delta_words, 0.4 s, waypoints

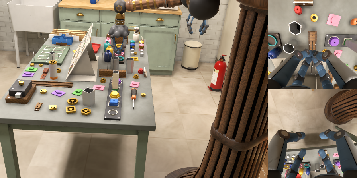R 449 565 1903, 0 100 0, -78 0 -62, 69, tips 0 -45 179, 44 0 179, 0 44 179, -44 0 179. L -54 695 1777, 0 100 0, 72 0 -69, 0, tips 0 8 179, 9 0 179, 0 -10 179, -9 0 180. Base. Camera 872, 3 48 88, 100 -6 0

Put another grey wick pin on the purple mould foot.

R right 0 tipaway 0 close 1t500500500i500500500m500501500r499500500 L left 1 up 34 near 52 tipaway 0t500485491i478500486m500522485r522500485
